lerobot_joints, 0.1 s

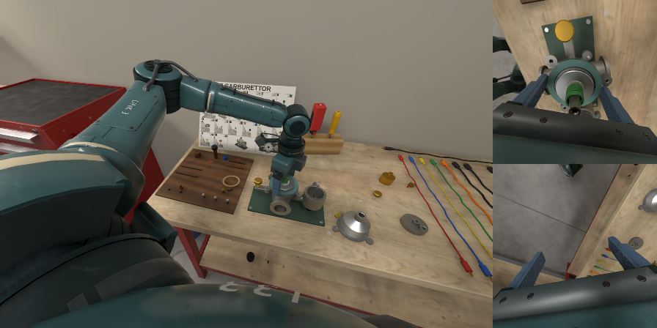R joints 124 71 -102 117 -71 104 -104, 362 -318 1101, -1 0 -100, 50 87 0, 110. L joints 98 43 -110 99 94 -74 -34, 474 197 914, 1 -1 -100, 100 3 1, 89. Torso joints 395. Base. Head 38 42. Camera 96 52 1331, 59 46 -66, 61 -79 0
{"right_j1.pos": 124.4, "right_j2.pos": 71.3, "right_j3.pos": -102.2, "right_j4.pos": 116.8, "right_j5.pos": -70.6, "right_j6.pos": 103.5, "right_j7.pos": -103.5, "right_grip.pos": 100, "left_j1.pos": 98.5, "left_j2.pos": 42.6, "left_j3.pos": -110.1, "left_j4.pos": 99.2, "left_j5.pos": 93.9, "left_j6.pos": -74.3, "left_j7.pos": -33.5, "left_grip.pos": 81, "t1.pos": 395.3, "forward.pos": 0.0, "left.pos": 0.0, "turn_left.pos": 0.0, "pan.pos": 37.9, "tilt.pos": 41.5}

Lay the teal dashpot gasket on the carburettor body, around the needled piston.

{"right_j1.pos": 124.3, "right_j2.pos": 71.1, "right_j3.pos": -102.2, "right_j4.pos": 116.7, "right_j5.pos": -70.7, "right_j6.pos": 103.5, "right_j7.pos": -103.5, "right_grip.pos": 100, "left_j1.pos": 97.8, "left_j2.pos": 42.5, "left_j3.pos": -110.2, "left_j4.pos": 98.9, "left_j5.pos": 93.4, "left_j6.pos": -73.7, "left_j7.pos": -33.6, "left_grip.pos": 79, "t1.pos": 395.3, "forward.pos": -0.1, "left.pos": -0.2, "turn_left.pos": 0.0, "pan.pos": 37.9, "tilt.pos": 41.5}
